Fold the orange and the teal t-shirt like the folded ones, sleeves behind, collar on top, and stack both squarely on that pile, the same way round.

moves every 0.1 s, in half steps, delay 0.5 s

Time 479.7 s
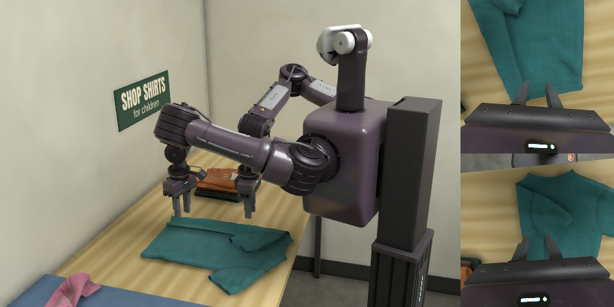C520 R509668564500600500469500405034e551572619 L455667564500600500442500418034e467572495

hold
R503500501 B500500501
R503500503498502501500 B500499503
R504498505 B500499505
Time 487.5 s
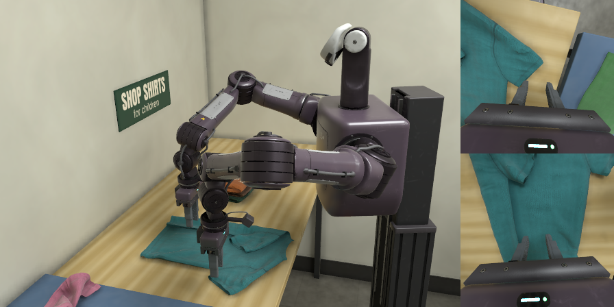C520 R459672558500600500468500405034e506576609 L486674496499600500476500403037e515574435

R450514474 L517516504500506500500
R464514481 L512516502500504500500
R477516486 L505516502
R486520493 L505516502
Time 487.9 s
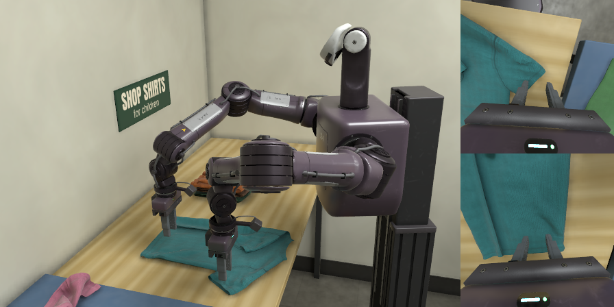C520 R442676549501600500468501405034e501583590 L491678496500600500471500404037e515575435

R491520495 L505516502
R495518498 L503514503
R497516499 L503512503
R503514501 L503508501
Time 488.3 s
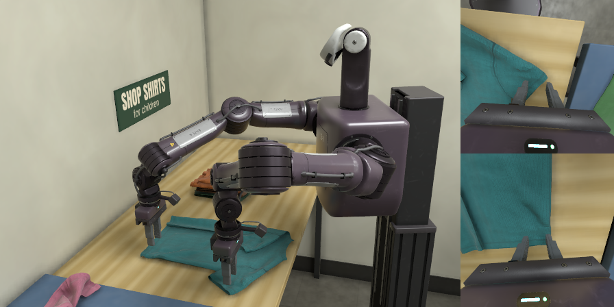C520 R433679544500600500468501405034e502591573 L493681497500600500468500405037e514576435

R505510502 L503506501
hold
hold
L501498502
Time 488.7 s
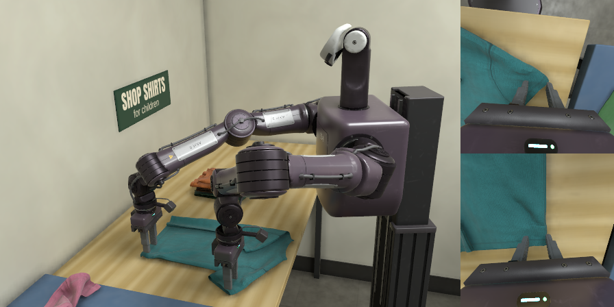C520 R431684543500600500468500405034e503598566 L494685497500600500468500405037e513578436

R506498504
R506500504
R507506506 L505504502
R508512508 L509510505
